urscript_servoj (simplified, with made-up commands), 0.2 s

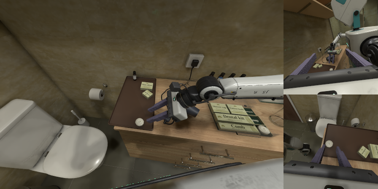R joints 99 65 -115 132 -93 35 -8, 377 -95 82, 19 62 -76, 95 -30 -1, 47. L joints 1 45 56 126 -35 93 -32, 250 255 383, 18 -98 -7, -98 -18 -9, 128. Torso joints 372. Base. Camera 148 -13 489, 66 -11 -74, -17 -99 0
right: servoj([1.7254, 1.1291, -2.0062, 2.3010, -1.6165, 0.6097, -0.1450])
right: rq_move(161)
left: servoj([0.0137, 0.7791, 0.9779, 2.2013, -0.6054, 1.6150, -0.5501])
left: rq_move(0)
set_torso([0.372])
set_base([0.000, 0.000, 0.0000])

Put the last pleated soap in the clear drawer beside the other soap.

right: servoj([1.6548, 1.0362, -2.0098, 2.2669, -1.7537, 0.5443, -0.0206])
